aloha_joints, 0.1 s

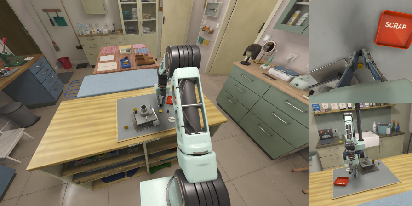R joints 1 46 -2 83 2 51 -7, 606 -25 39, 0 1 -100, 5 -100 -1, 18. Torso joints 368. Base. Camera 1 122 649, 71 -11 -69, -16 -99 0
[0.026, 0.796, -0.031, 1.450, 0.038, 0.894, -0.119, 0.13, 0.368, 0.000, 0.000, 0.000]

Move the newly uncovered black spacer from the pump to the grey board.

[0.026, 0.797, -0.032, 1.451, 0.039, 0.893, -0.117, 0.19, 0.368, 0.000, 0.000, 0.000]
